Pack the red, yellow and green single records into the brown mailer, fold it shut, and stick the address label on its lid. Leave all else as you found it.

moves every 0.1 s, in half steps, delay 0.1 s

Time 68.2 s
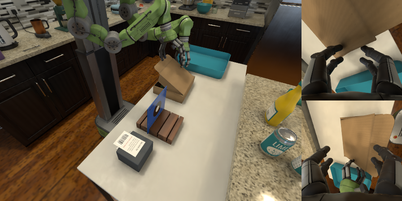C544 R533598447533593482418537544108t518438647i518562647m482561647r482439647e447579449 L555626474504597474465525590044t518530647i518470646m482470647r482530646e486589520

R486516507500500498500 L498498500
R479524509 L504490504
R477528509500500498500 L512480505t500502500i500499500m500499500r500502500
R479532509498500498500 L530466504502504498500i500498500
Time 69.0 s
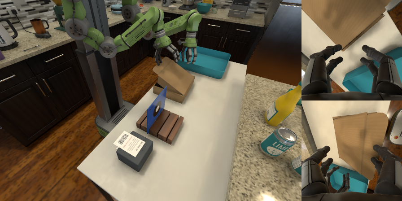C544 R527608450536592481419540543107t518438647i518561647m482561647r482439647e439587449 L566618472502598478475522594050t518533647i518467646m482467647r482533646e497585516

R484530505498500496500 L537508452510534493500t500502500i500497500m500497500r500503500
R484528505498500496500i500502499 L529516451510534493500t500505500i500495500m500495500r500505500
R486528507498500496500 L527518451511534491500t500502500i500498500m500498500r500502500
R486530507 L525520451509534490500t500505500i500495500m500495500r500505500
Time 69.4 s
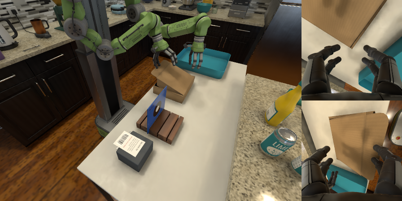C544 R524614451538590480421543543107t518438647i518561647m482561647r482439647e433590449 L575620462501599486500514599059t518537647i518463646m482463647r482537646e507579507

R488528505498500496500 L525522451509534490500t500502500i500497500m500497500r500503500
R490530503m500502500 L523526449509534488500t500506500i500494500m500494500r500506500
R490530505498500496500i500502500 L521532449507534488500t500502500i500498500m500498499r500502500
R490530503498500496500 L517540451507534488500t500506500i500494500m500494499r500506500
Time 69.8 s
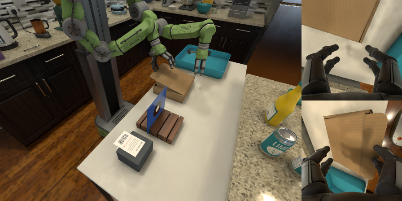C544 R522620452540589479421545543108t518438647i518562646m482562646r482439647e429593448 L581626452505600492526506596068t518542647i518458646m482458647r482542646e512574499

R490530503 L510550455507534488500t500502500i500497500m500497500r500503500
R492530504498500498500i500501500 L496558466503526490500t500507500i500492500m500492500r500508500
R494530504498500496500 L483558481500516492500t500507500i500492500m500492500r500508500
R494530504 L480544497m500494500
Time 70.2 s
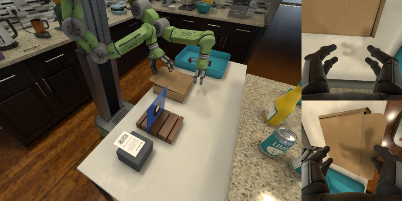C544 R521627453541588478422547542108t518438647i518563646m482562647r482439647e425595447 L582637443510599495546500589079t518547647i518453647m482453647r482547647e514571493

R496528504498500496500i500500501 L482526505i500497500r500503500
R496526502i500500501 L486514507
R498526502i500501500 L490508505500500500500
R498532500i500501500m500499500
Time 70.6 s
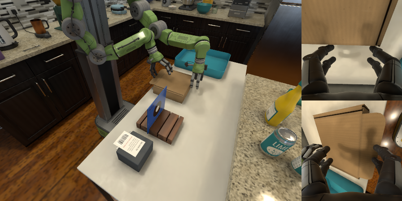C544 R520632453543587477423549542106t518438647i518561647m482563647r482439647e422596447 L579642444511599495547499588088t518552647i518448647m482448647r482552647e511575494

R500540500498500496500i500502499m500499500 L498502502
R500542500i500503499
R500538500i500503499
R500534498i500502500
